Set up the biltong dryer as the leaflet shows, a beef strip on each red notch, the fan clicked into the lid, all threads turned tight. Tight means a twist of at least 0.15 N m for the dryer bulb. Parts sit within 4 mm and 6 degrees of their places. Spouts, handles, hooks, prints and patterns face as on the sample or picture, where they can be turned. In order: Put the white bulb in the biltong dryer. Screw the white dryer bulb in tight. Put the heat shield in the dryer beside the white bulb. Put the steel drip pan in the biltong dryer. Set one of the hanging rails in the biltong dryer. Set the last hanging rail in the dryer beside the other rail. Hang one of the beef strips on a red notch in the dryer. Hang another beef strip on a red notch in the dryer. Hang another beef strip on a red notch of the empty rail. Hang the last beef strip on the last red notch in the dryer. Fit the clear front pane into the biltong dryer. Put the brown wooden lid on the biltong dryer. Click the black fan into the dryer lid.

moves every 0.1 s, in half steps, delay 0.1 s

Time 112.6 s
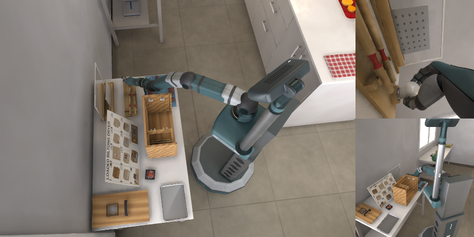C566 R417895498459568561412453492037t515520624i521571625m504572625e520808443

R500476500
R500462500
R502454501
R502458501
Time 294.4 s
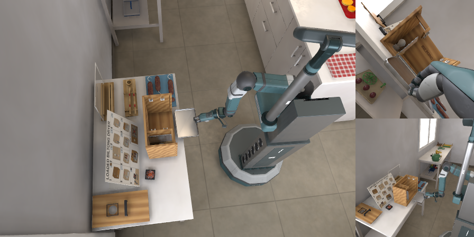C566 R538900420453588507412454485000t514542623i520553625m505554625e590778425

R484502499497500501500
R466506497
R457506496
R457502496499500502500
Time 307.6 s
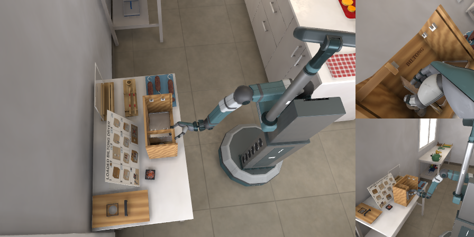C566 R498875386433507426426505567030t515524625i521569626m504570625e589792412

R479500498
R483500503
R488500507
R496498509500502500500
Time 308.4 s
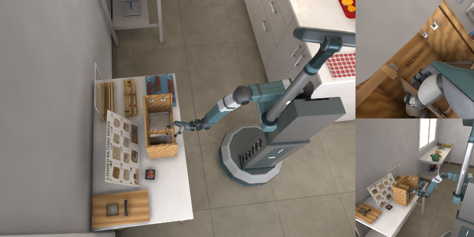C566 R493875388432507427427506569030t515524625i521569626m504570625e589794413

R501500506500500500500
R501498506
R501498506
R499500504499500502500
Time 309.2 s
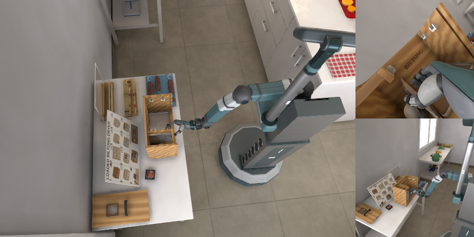C566 R493875390431507428428505569030t515524625i521569626m504570625e589794414

hold
hold
R503500499
R506500499
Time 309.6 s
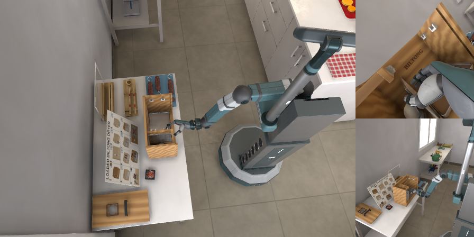C566 R493875390431507428428505569030t515524625i521569626m504570625e589794414

R509500497
R521500497
R533500500
R539498502
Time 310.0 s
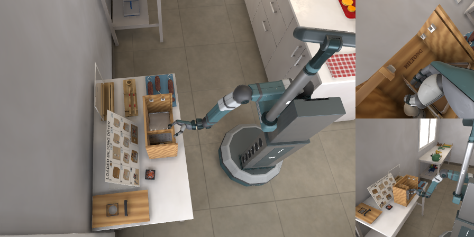C566 R497875390431507428428505569030t515524625i521569626m504570625e589792413

R538498501
R533500500500498500500
R527500499
R516500498
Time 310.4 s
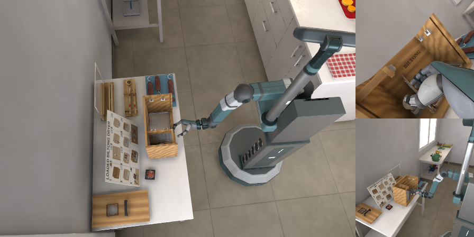C566 R504875390432507427428505569030t515524625i521569626m504570625e589790413

hold
hold
hold
Rt500494500i500506500m500506500
hold
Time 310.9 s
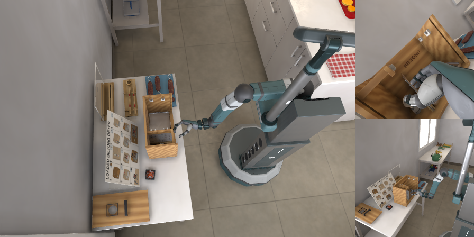C566 R505875390432507427427505569032t515523625i521570626m504571625e589789413

hold
hold
hold
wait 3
R489500498
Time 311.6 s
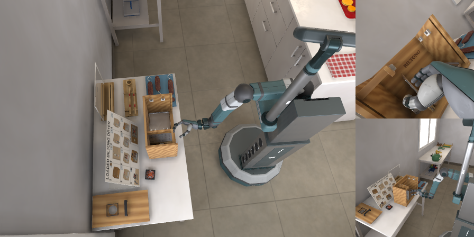C566 R505875390432507427427505569041t515519625i521575626m504575625e589789413

R481500497
R476500496
R478500497
R479500498
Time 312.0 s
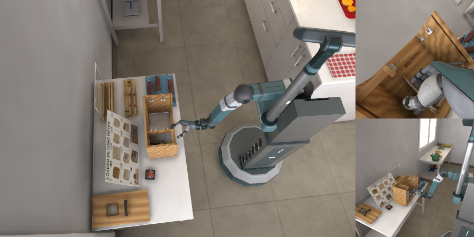C566 R500875389432507427427505568041t515519625i521575626m504575625e589791413

R481500500502500501500
R482500498
R484498499500500500500
R484500499
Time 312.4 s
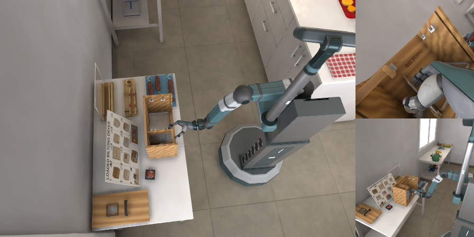C566 R497875388432507427427505569041t515519625i521575626m504575625e589793413

R486500500
R491500499
hold
hold
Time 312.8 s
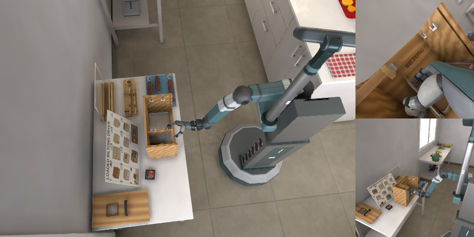C566 R494875388432507427427505569041t515519625i521575626m504575625e589794413

hold
Rt500507500i500495500m500495500
R501500498
Rt500507500i500494500
R501498498t500506500i500494500m500495500
R501498498t500505500i500494500m500495500
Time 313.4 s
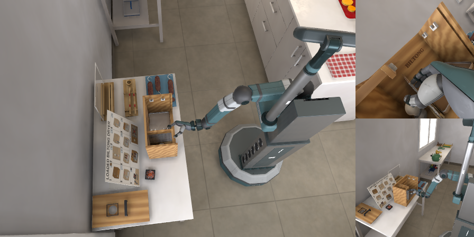C566 R494875388432507427427505568031t515525625i521570626m504571625e589794413

R501500496t500505500i500494500m500495500
Rt500505500i500494500m500495500
R500500500500500500500t500505500i500494500m500495500
Rt500505500i500494500m500495500
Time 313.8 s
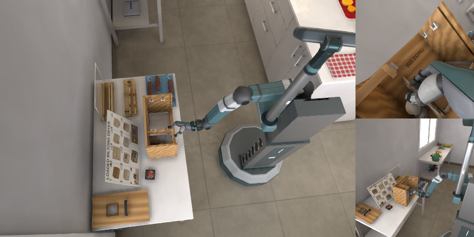C566 R494875387432507427427505568017t516531625i521562626m504564625e589794413

Rt500505500i500494500m500495500
Rt499501500m500495500
Ri500499499m500495500
Rm500495500
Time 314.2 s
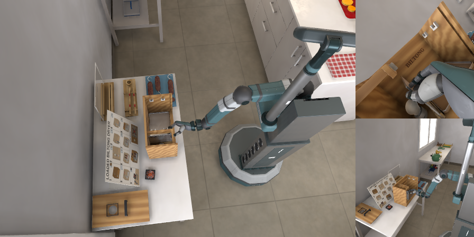C566 R494875388432507427427505568010t515534625i521558626m504559625e589794413

Rt500507498i500495499m500500499
Rt501509498i500495499
hold
Rt500507499m500499500
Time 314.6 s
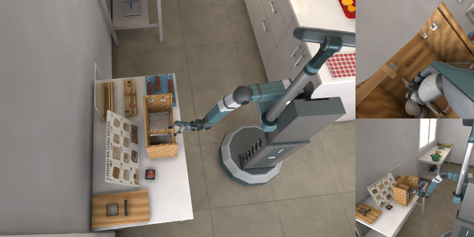C566 R494875388432507427427505568008t515534625i521556626m504558625e589794413

Rt500506498
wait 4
R502500494
hold
hold
hold
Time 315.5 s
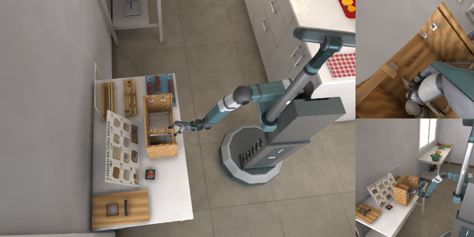C566 R494875388432507427427505568008t515534625i521556626m504558625e589794413

hold
R501500498
hold
R501500498
R501500498
R500500500
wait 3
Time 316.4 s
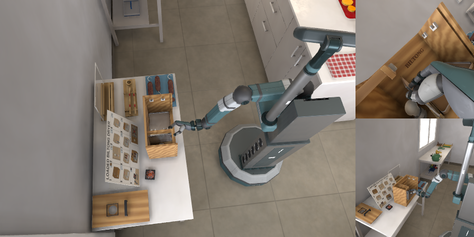C566 R494875388432507427427505569008t516534625i521556626m504558625e589794413

Rt501505499
hold
hold
Rt501499500i500501500
Ri500501500
Ri500499500
Ri500499500
Rt500499500
hold
hold
Rt501499500
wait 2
Rt500499500
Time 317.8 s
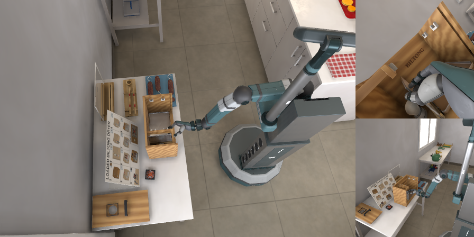C566 R494875388432507427427505568012t517530625i521556626m504557625e589794413

hold
R502498501
Rt500499500
hold
Rt499499500
hold
Ri500501500m500501500
Rt500499500
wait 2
Rt500499500i500501500m500501500
hold
Rt500499500
Rt500499500m500501500
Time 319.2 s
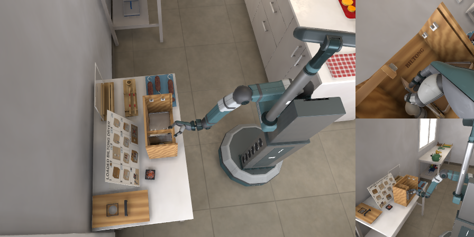C566 R494875388432507427427505568017t516526625i521558626m504560625e589794413

Ri500501500
Rt500499500
Rm500501500
Rt500499500
Ri500501500
R502500501t500499500m500501500
R511500502
R518500505t500499500
R523498505i500501500m500501500
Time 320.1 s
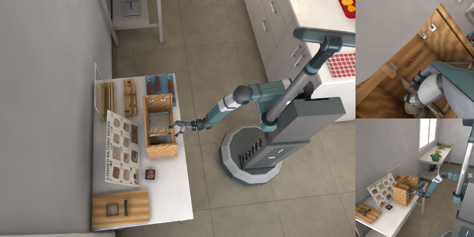C566 R496875388432507427427505569020t516525625i521559626m504561625e589793413

R526500505t500499500
R533498505
R542496506m500501500
R549494509t500499500i500501500
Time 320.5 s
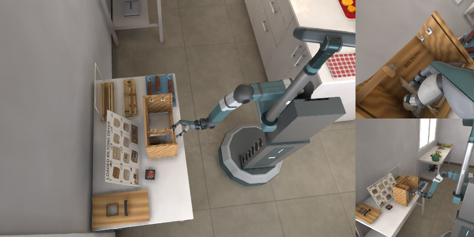C566 R502875390432507427427505569022t515524625i521560626m504562625e589791413

R551496510
R543496507m500501500
R529496503t500499500
R514498500i500501500
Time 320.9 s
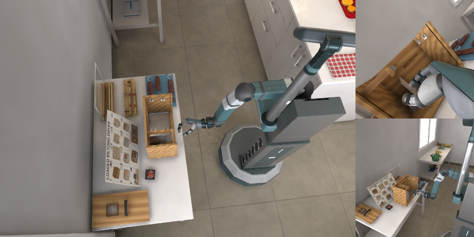C566 R512874392432507427428505569023t515524625i521561626m504563625e590787413

Rm500501500
R500500500500500500500t500499500
hold
R502500504t500503499i500506500m500504500
R506500516503502499500t500503499
